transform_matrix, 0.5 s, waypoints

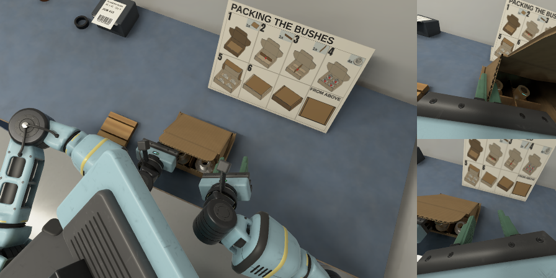R 530 -175 197, 80 8 -60, 32 -89 31, 50. L 579 32 91, 95 2 -31, 2 -100 3, 2. Base. Camera 298 -208 990, 31 14 -94, 40 -92 0
right matrix: 0.508 0.322 0.799 0.530 0.443 -0.893 0.079 -0.175 0.738 0.314 -0.597 0.197; gripper: 0.050
left matrix: 0.309 0.025 0.951 0.579 0.033 -0.999 0.015 0.032 0.950 0.027 -0.310 0.091; gripper: 0.002
base: 0.000 0.000 0.000

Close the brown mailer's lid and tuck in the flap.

right matrix: 0.351 0.530 0.772 0.545 0.734 -0.668 0.125 -0.159 0.582 0.523 -0.623 0.245
left matrix: 0.316 0.026 0.948 0.579 0.035 -0.999 0.016 0.033 0.948 0.028 -0.317 0.090; gripper: 0.000
